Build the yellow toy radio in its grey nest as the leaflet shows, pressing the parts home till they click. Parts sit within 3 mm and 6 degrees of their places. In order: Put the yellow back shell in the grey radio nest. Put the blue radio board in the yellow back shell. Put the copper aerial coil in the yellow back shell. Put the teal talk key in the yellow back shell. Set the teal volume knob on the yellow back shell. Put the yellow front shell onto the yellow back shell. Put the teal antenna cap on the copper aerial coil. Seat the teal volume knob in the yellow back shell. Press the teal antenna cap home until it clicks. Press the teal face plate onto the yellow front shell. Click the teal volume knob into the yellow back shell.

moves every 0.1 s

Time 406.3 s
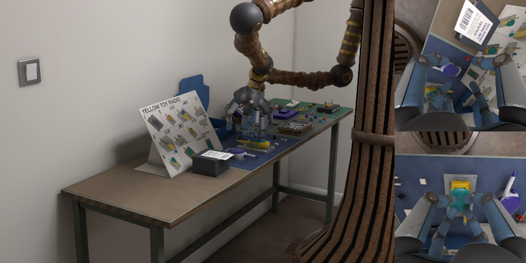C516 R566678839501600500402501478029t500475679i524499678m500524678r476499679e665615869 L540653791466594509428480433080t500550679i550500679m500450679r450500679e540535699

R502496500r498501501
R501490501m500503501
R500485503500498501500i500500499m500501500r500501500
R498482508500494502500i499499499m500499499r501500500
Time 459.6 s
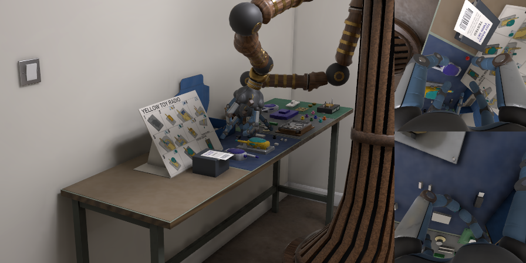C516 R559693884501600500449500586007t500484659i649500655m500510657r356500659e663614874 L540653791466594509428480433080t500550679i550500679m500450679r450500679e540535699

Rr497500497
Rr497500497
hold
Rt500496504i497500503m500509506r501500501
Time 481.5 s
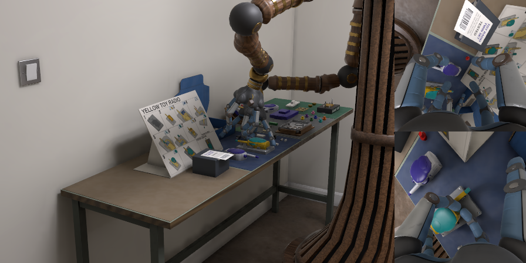C516 R555686847476590462546545577006t500488663i632500669m500514664r369500668e676617871 L540653791466594509428480433080t500550679i550500679m500450679r450500679e540535699

Ri495500503r508500505
Rr508500505
Rr497500497
Rr497500497
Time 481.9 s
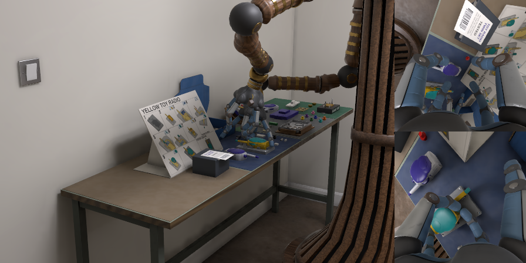C516 R555686847476590462546545577006t500488663i628500671m500514664r373500671e676617871 L540653791466594509428480433080t500550679i550500679m500450679r450500679e540535699

hold
Rr494500496
Rr493500495
Rr493500495
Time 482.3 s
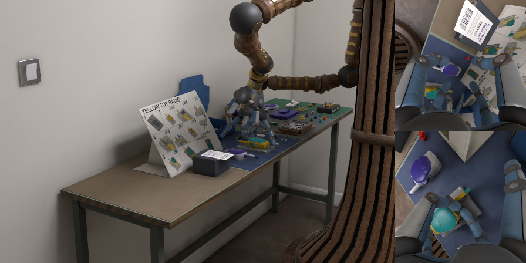C516 R555686847476590462546545577006t500488663i628500671m500514664r366500666e676617871 L540653791466594509428480433080t500550679i550500679m500450679r450500679e540535699

Rr494500495
hold
hold
hold
R501499500499500500500
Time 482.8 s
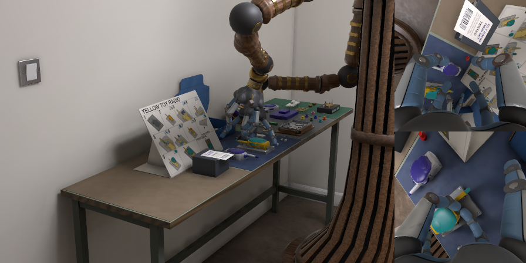C516 R555686847476590462546545577006t500488663i628500671m500514664r362500662e676617871 L540653791466594509428480433080t500550679i550500679m500450679r450500679e540535699

R501500501498500501500
R501500501497500502500
R501499501497500503500
R501500501497500503500
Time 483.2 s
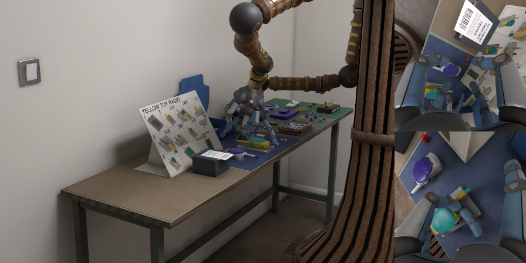C516 R555686847474588459545548575006t500488663i628500671m500513664r362500662e677617871 L540653791466594509428480433080t500550679i550500679m500450679r450500679e540535699

R501500501496500502500
R501499500496500502500
R501499500497500502500
R501499500498500502500
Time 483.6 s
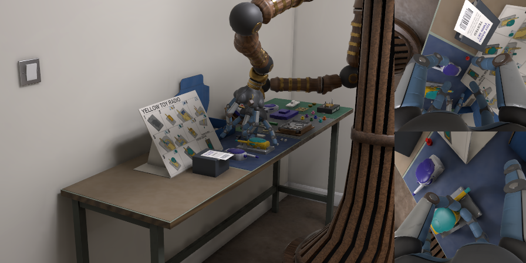C516 R555686847472585455544553572006t500488664i628500671m500513664r362500662e678617872 L540653791466594509428480433080t500550679i550500679m500450679r450500679e540535699

hold
R501499500499500501500
hold
hold
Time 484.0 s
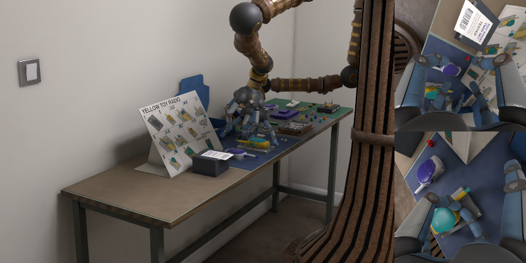C516 R555686847470584454543555572006t500488664i628500671m500513663r362500662e679617872 L540653791466594509428480433080t500550679i550500679m500450679r450500679e540535699

Rt500508493m500487490r499500499
Rt500503498m500495497
Rt500499500m500501500r500500501
Rt500498500r501500501
Rt500497500m500502500
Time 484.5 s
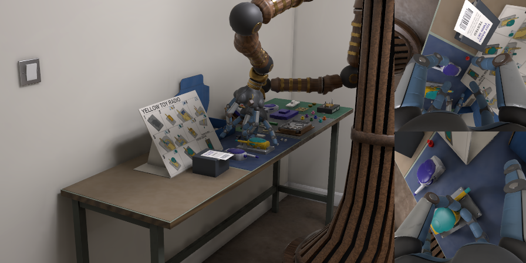C516 R555686847470583454543555572007t500487664i628500671m500514664r361500662e679617872 L540653791466594509428480433080t500550679i550500679m500450679r450500679e540535699

R501500500t500497500m500503500
hold
Ri508500494r496500498
Ri510500493
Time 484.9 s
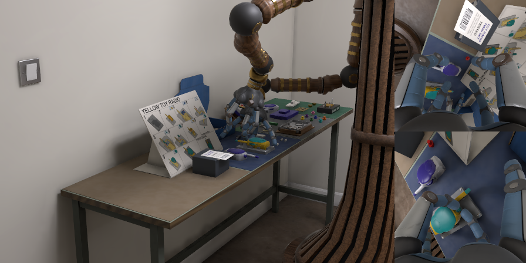C516 R554686847470583454543555572012t500484664i629500670m500516663r361500662e679617872 L540653791466594509428480433080t500550679i550500679m500450679r450500679e540535699

Rr496500498
Rr499500499
hold
hold
R502497502
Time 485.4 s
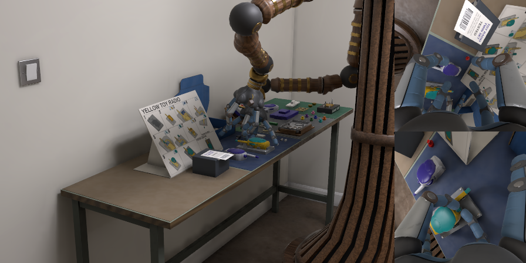C516 R555686847471584454543555572012t500484664i638500665m500516663r358500660e679617872 L540653791466594509428480433080t500550679i550500679m500450679r450500679e540535699

R502493504m501501500
R502489506i503500497m501500500r498500499
R503486507i506500495r499500500
R504479509t500500499i506500495r499500500
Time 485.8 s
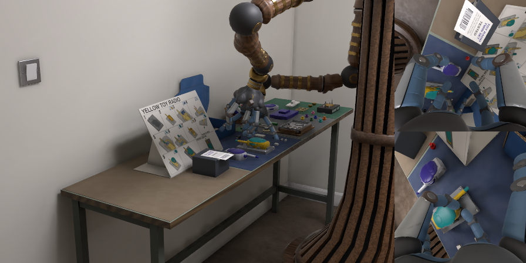C516 R555681850470583454543555572013t500484663i641500661m500516663r356500659e680617872 L540653791466594509428480433080t500550679i550500679m500450679r450500679e540535699

R506472510501500499500i505500496r498500499
R511467512504501497500i503500497
R516466514507501495500i502500498
R520466515509502493500
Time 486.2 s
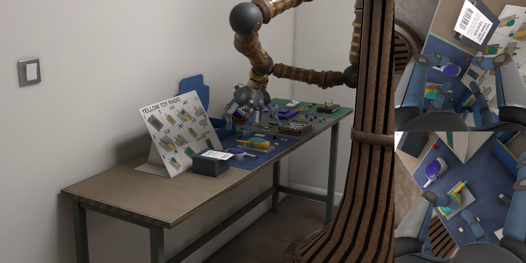C516 R561667856474588460547547575013t500484663i645500658m501516663r354500658e682617872 L540653791466594509428480433080t500550679i550500679m500450679r450500679e540535699

R521468515510502492500
R518475512509501493500
R512483508506501495500
R506492504
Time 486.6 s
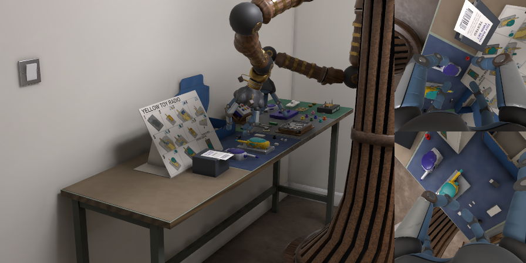C516 R567658860480594471552535578013t500484663i645500658m501516663r354500658e682617872 L540653791466594509428480433080t500550679i550500679m500450679r450500679e540535699

R503497501501500499500
hold
hold
hold
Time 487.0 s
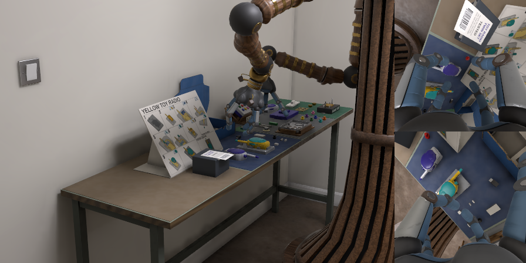C516 R567658861481594471552534578013t500484663i645500658m501516663r354500658e682617872 L540653791466594509428480433080t500550679i550500679m500450679r450500679e540535699

hold
hold
hold
hold
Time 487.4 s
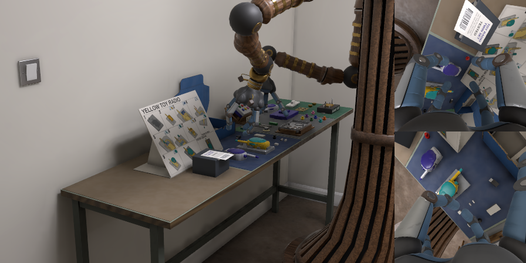C516 R567658860481594471552534578013t500484663i645500658m501516663r354500658e682617872 L540653791466594509428480433080t500550679i550500679m500450679r450500679e540535699

hold
hold
hold
hold
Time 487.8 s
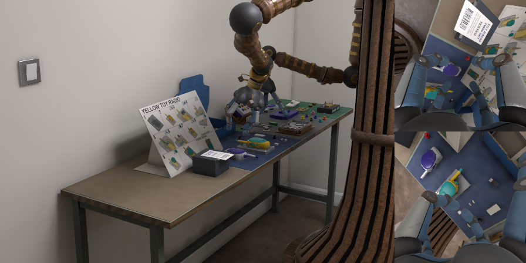C516 R567658860481594471552534578013t500484663i645500658m501516663r354500658e682617872 L540653791466594509428480433080t500550679i550500679m500450679r450500679e540535699

done
